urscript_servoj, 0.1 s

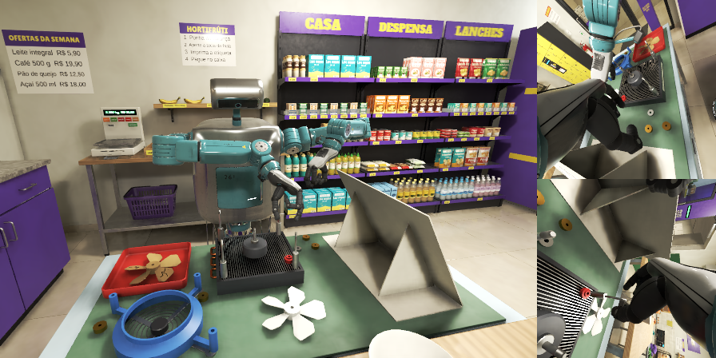R joints 109 5 -94 97 47 -67 23, 562 92 962, 57 -24 -78, 38 92 -1, 25, tips 15 19 124, 15 74 125, 6 44 74. L joints 146 77 -120 129 109 -57 -6, 419 238 995, 0 0 -100, -57 82 0, 25, tips 17 -19 107, 17 -74 107, 6 -43 74. Torso joints 212. Base. Camera 1264 -113 1291, -94 20 -28, 21 98 -1
servoj([1.9086, 0.0936, -1.6478, 1.6898, 0.8268, -1.1606, 0.4012]) # right
rq_move(189) # right
set_thumb([0.015, 0.019, 0.124]) # right
set_index([0.015, 0.074, 0.125]) # right
set_middle([0.006, 0.044, 0.074]) # right
servoj([2.5425, 1.3432, -2.0881, 2.2545, 1.9015, -0.9983, -0.1086]) # left
rq_move(189) # left
set_thumb([0.017, -0.019, 0.107]) # left
set_index([0.017, -0.074, 0.107]) # left
set_middle([0.006, -0.043, 0.074]) # left
set_torso([0.212])
set_base([0.000, 0.000, 0.0000])

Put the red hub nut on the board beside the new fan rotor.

servoj([1.8392, 0.0684, -1.7312, 1.6820, 0.6784, -1.0938, 0.4312]) # right
rq_move(188) # right
servoj([2.5454, 1.3447, -2.0858, 2.2548, 1.9047, -1.0007, -0.1089]) # left
set_thumb([0.017, -0.018, 0.107]) # left
set_torso([0.211])
set_base([0.000, 0.000, 0.0004])
